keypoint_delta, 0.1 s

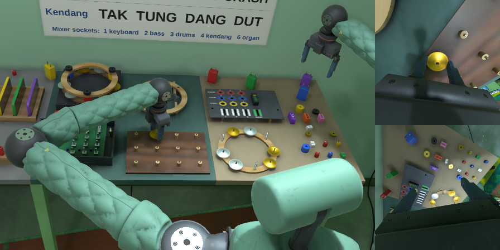R 582 885 1357, 0 100 0, 66 0 -75, 110. L -9 1141 1199, 0 100 0, 50 0 -87, 47. Base. Camera 1166, 7 67 74, 100 -10 0

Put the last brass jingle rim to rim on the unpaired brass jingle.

R500500500 L501495499497500505502500497 B500500500
